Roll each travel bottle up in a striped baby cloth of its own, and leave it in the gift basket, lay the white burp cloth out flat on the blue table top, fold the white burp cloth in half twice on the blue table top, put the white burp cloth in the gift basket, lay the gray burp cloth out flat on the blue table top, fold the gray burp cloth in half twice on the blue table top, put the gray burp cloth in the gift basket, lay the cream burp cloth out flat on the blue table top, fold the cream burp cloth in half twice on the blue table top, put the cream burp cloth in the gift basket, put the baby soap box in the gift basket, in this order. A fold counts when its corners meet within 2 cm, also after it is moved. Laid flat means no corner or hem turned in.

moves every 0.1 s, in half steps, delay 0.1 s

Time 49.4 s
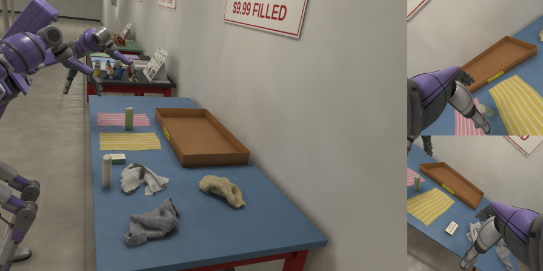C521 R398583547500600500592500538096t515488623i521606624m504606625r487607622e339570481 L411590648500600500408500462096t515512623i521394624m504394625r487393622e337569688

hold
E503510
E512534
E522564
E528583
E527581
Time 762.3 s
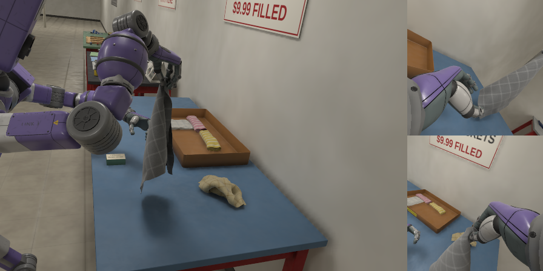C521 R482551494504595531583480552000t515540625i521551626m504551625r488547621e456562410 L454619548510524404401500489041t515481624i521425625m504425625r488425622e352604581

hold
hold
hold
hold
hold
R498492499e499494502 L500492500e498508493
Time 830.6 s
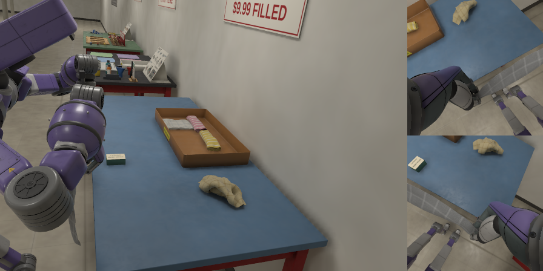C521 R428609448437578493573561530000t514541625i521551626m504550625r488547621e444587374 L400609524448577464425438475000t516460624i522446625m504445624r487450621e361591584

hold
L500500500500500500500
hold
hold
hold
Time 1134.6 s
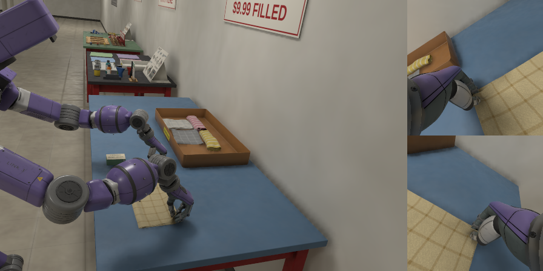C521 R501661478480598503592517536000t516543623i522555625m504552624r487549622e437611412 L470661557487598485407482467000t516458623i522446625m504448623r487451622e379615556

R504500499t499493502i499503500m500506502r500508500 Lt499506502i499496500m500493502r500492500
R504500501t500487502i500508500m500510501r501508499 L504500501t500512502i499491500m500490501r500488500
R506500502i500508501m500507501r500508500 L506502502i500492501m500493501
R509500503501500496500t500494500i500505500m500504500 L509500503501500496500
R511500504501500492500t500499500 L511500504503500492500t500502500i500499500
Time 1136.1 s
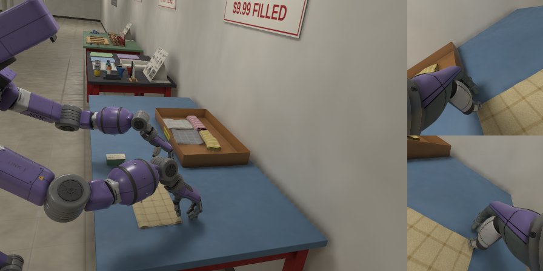C521 R509658481493600507593504536022t515528624i521565625m504565625r487566622e438610413 L478658560500600490406497466021t515471624i521435625m504435625r487434622e381615555

R506482502 L504484501
L502494501
hold
hold
hold
R499500502498502499500 L500500500500506500500e498492506
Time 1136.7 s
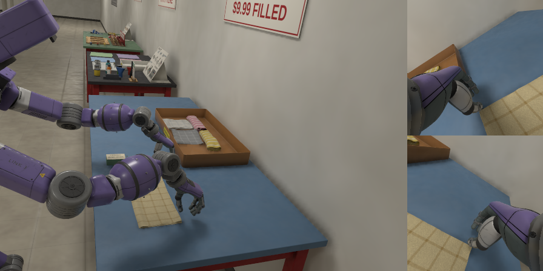C521 R510655481493600507593504536022t515528624i521565625m504566625r487566622e438609414 L479655560500600490406497466022t515472624i521435625m504435626r487434622e381614555

R497500501498506499500 L500500500500510500500
R497498503498510499500 L498500499503514499500
R497500501498514499500 L496500499503520499500
R497500503498516499500 L496498499501526498500
R495500502498518499500 L498498499501528498500
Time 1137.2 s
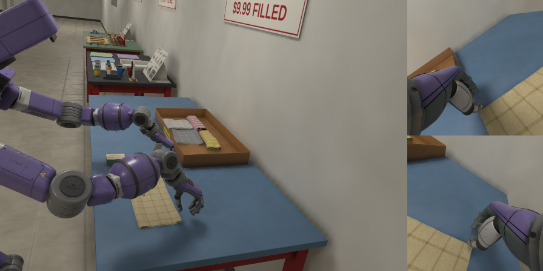C521 R509655482495600506596504528022t515528624i521565625m504566625r487566622e438609415 L479655560499600492402498479022t515472624i521435625m504435626r487434622e381612557

R494498504498518499500 L499498497501530498500
R494498504498518499500t500499500 L497498497503530499500t500501500i500499500m500499500
R492498504498518499500 L495498496503532499500
R492498504498520499500 L495500496500530500500
R492500504498520499500 L496498494500530500500
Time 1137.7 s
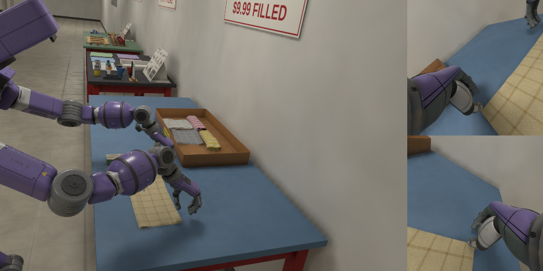C521 R508654482496600505599503512023t515528624i521565625m504566625r487566622e438610418 L478654559499600494400499507024t515472624i521434625m504434626r487434622e381611557

R492500504498518499500 L496498494501530498500
R492500504498518499500 L496500494503530499500
R490498505498518499500i500501500 L494500494503530499500r500499500
R490498505496518499500 L494498494503530499500
R490500505496518499500e502494513 L494498494501530498500
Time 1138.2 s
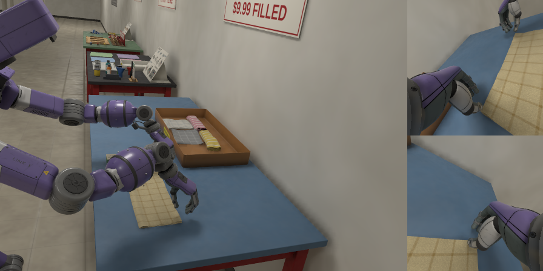C521 R505654483498600504600503495023t515528624i521566625m504566625r487566622e437610421 L476654558498600496406500533024t515473624i521434625m504434626r487433622e384609556

R488500504498518499500 L493500491501532498500
R488498504498518499500 L493500491503532499500
R485498505498518499500 L493498489503530499500
R485498507498518499500m500501500r500501500 L491498488501530498500
R483500506498518499500 L490500488500530500500
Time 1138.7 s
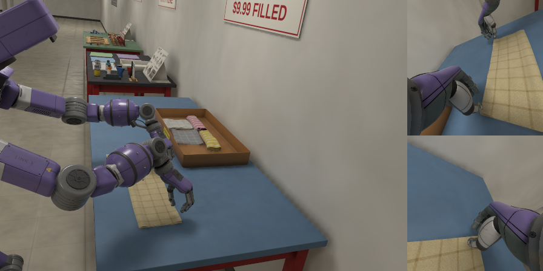C521 R502654485499600503597501477024t515528624i521566625m504566625r487567622e437610425 L474654555499600497421501561024t515473624i521434625m504434626r487433622e387607554

R481500506498520499500 L488500485503530499500
R476500506497520501500 L486498480503530499500
R471500509497518501500t500499500i500501500 L482500479503530499500t500501500i500499500m500499500r500499500
R464500510498518499500 L479500471501530498500
R457502512496518499500 L474502465500530500500
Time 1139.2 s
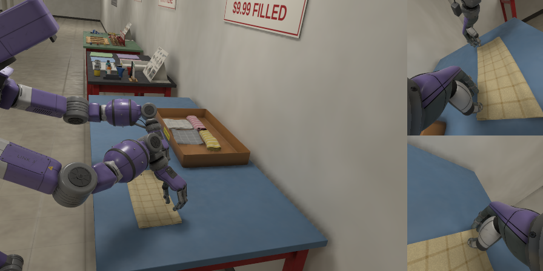C521 R496654487500600501592501462025t515527624i521567625m504567625r487567622e435612430 L471654551500600500438500578025t515473624i521433625m504433626r487433622e388607553

R448508513498514499500 L471506462502522501500
R448514515498508499500 L470516459502512501500
R461528509 L476530468500504500500
R476536506 L486536480e482520502
R485536501 L492534487
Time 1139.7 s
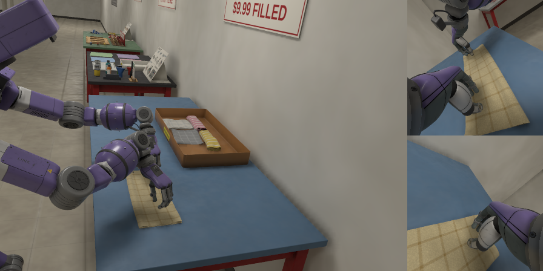C521 R484658489501600500589499454025t515527624i521567625m504567625r487567622e432617431 L464658541500600501449500586026t515474624i521433625m504433626r487432622e382613554

R491524501 L495524492
R494512500 L498512495
R497504501
hold
hold
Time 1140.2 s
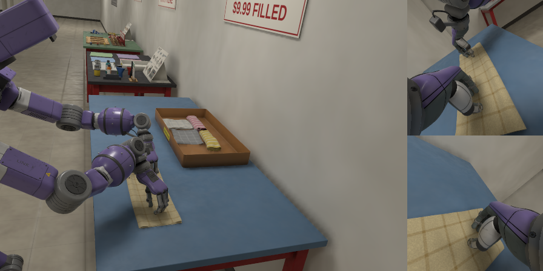C521 R482662490500600500589499454025t515527624i521567625m504567625r487567622e431619431 L463662540500600500449500586026t515474624i521433625m504433626r487432622e382615554

hold
L498502499
R500502500
L499504502
L502504501
R500502500 L500504500
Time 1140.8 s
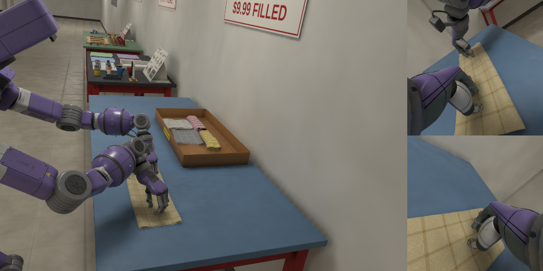C521 R482663490500600500589500454025t515527624i521567625m504567625r487567622e431619431 L463663540500600500449500586026t515474624i521433625m504433625r487432622e382615554

L500504500
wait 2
R502502501
R504502501500496500500 L496504499500496500500
R506502502500492500500t501499500m500501500r500501500 L492504497500492500500i500500501
R509502503500490500500 L489504496499488502500
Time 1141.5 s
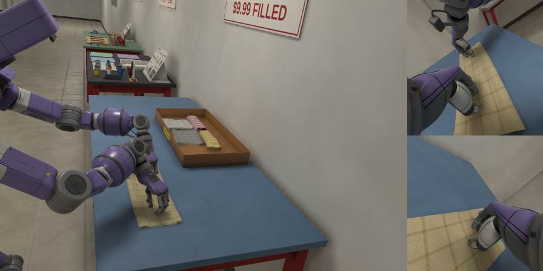C521 R483663490500600500590500457026t515526624i521567625m504567625r487568622e431619431 L462663539500600500446500584025t515474624i521433626m504433625r487432622e380616555

R513502505500486500500 L485504495499486502500
R517502506500482500500 L482504491500482500500
R516502508500478500500 L480504491500480500500i501499500
R516502510500478500500 L481504489500478500500
R516502510500478500500t501500501i500500501 L481504487499478502500
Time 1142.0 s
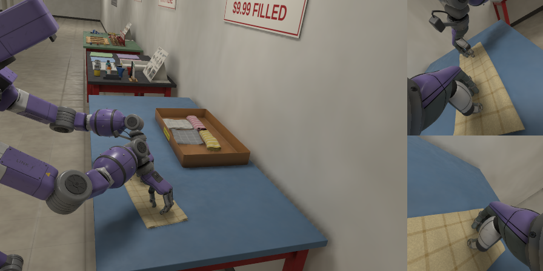C521 R487663492500600500596500471027t515526624i521567625m504567625r487568622e432618429 L458663537500600500434500575025t515474624i521433626m504433625r487432622e372620558

R516502510500478500500 L481504487499478502500i500498500
R515502512500478500500i500501500 L479504486500478500500t501501500m500499500
R515504512502480501500i500502500 L479504486500478500500
R513504511502480501500 L482504485499480502500
R513502511500480500500 L485504484499480502500
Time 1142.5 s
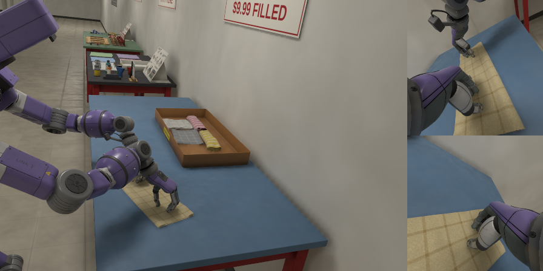C521 R490663495499600500600501490028t515525625i521567625m504568625r487568622e433616428 L454663534500600500421500561027t515474624i521432625m504432625r487432622e364623561

R512502513501478498500t501501499 L483504483500478500500i500499500
R512502513501478498500i501501500 L483504483500478500500
R512502513500478500500 L483504481500478500500m501500500
R510502514500480500500t500501500 L485504482499480502500t500501501
R509502516500480500500 L485504482499478502500m500499500r500499500
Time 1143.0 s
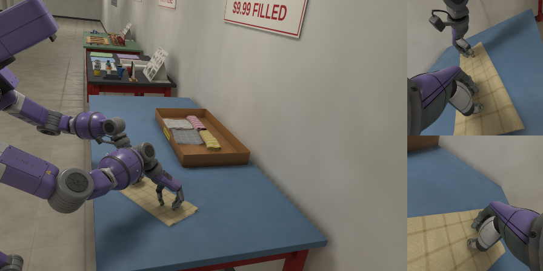C521 R493663498500600500599500512027t515526624i522568625m504568625r487568622e434615428 L449663529500600500410500543027t515474624i521432625m505432625r487432622e358626561

R507502515500480500500i500501500 L486504480501478503500
R507504515500478500500 L487504478502478501500
R507502515500478500500 L487504478500480500500t501502500
R507502511500482500500t500500499 L489504483500482500500
R504502508 L495504490
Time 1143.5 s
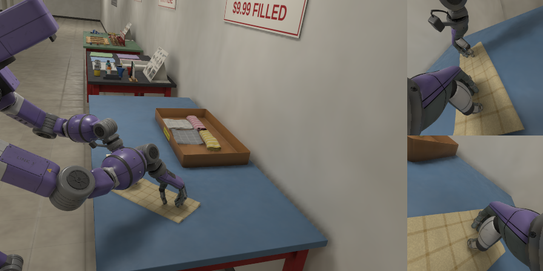C521 R495663502500600499596500529027t515526624i521568625m504568625r487568622e434613429 L446663525500600500404500527027t515474625i521432625m504431625r487431622e356629559

Rt500499500i499501501 Lm500501500
hold
Rt500502500i500499500m500499500r500496500
Rt501509498i500495498m500497499r500494500
R501504503500496500500t501510498i500494498m500496499 L498504495499496502500
